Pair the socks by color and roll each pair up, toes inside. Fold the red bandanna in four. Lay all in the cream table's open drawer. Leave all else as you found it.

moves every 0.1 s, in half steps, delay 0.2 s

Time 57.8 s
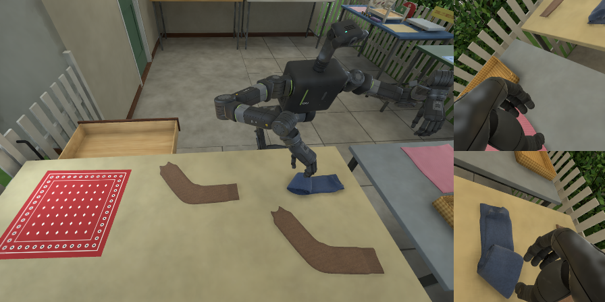C546 R575663386505600495585493447034t515522625i521571625m504572625r488572621l473574609e496636453 L716651434500600500525500597040t515480624i521426625m504426625r488425622l472424609e751655506

hold
hold
hold
hold
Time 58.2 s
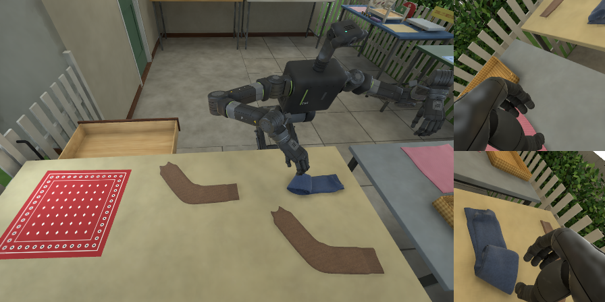C546 R571664387514598489577482439034t515522625i521571625m504572625r488572621l473574609e492637460 L716651434500600500525500597040t515480624i521426625m504426625r488425622l472424609e751655506

R512520503498486499500t500497500i500503500m500502500r500502500l500503500
R525542503497470497500t500492500i500508500m500508500r500508500l500507500
R531554504498462495500t500487500i500513500m500513500r500513500l500512500
R532552502496462494500t500484500i500516500m500516500r500516500l501512500
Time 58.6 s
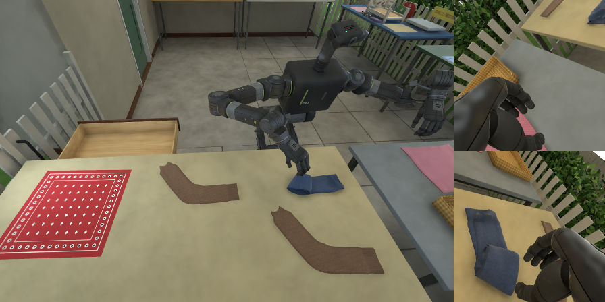C546 R573667387515598490581482444037t515521625i521573625m504573625r488573621l473576609e493639458 L716651434500600500525500597040t515480624i521426625m504426625r488425622l472424609e751655506

R527548502495470496500
R518544503497480497500
R510538502l500501500
R504534500l499502500e504504495
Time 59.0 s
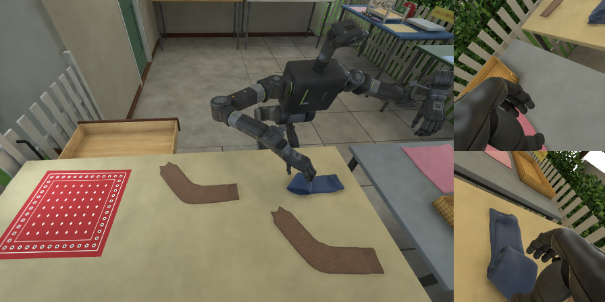C546 R579678387520598492591478465070t515505625i521590626m504590625r488590621l473589609e495643454 L716651433500600500525500597040t515480624i521426625m504426625r488425622l472424609e751655506

R502534501l499503499
R502532501500500500500
R501522503
hold
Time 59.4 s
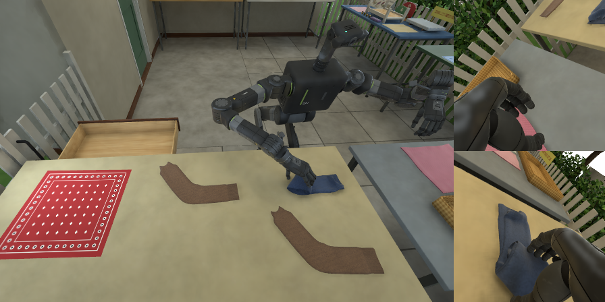C546 R581686387521597492592478467072t515503625i521590626m504590625r488591621l473590609e496645454 L716651434500600500525500597040t515480624i521426625m504426625r488425622l472424609e751655506

hold
hold
Rt500505500i500495500m500494500r500494500l500496500
R500502500t500511500i500490500m500489500r500488500l500490500
Rt500512500i500489500m500488500r500487500l499491500
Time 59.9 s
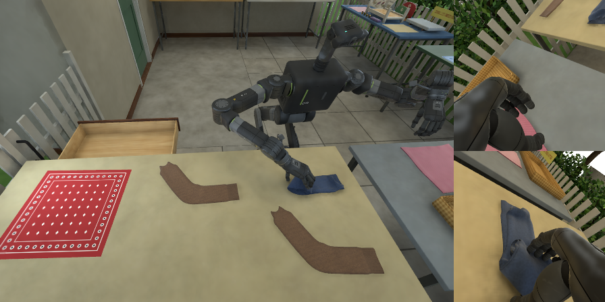C546 R581687387521598493592478467071t515503624i521589626m504589625r488590621l473588609e496645454 L716651434500600500525500597040t515480624i521426625m504426625r488425622l472424609e751655506

Rt500511500i500489500m500488500r500488500l499494499
Rt500510500i500488500m500488500r500488500l499493499
Rt500510500i500488500m500487500r500488500l500490500
Rt500510500i500487500m500487500r500488500l500489500
